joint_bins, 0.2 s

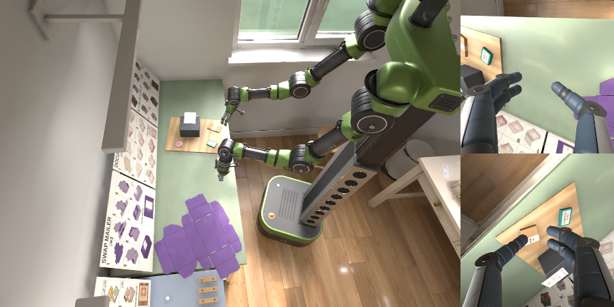R joints -12 26 50 -22 -78 -60, 625 -112 113, 20 31 -93, 15 93 35, 30, tips 0 -24 146, 12 23 147, -12 23 147. L joints 1 11 73 -20 -86 -64, 561 227 122, 25 -28 -93, -34 87 -36, 47, tips 0 32 145, 12 -32 146, -12 -32 146. Torso joints 845. Base. Camera 391 881 1387, 10 -52 -85, -96 -28 6

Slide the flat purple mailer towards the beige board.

124 133 120 126 152 100 40 128 128 127 128 129 127 128 129 127 128 127 130 127 130 123 106 128 137 129 128 122 128 128 122 128 128 128 128 128
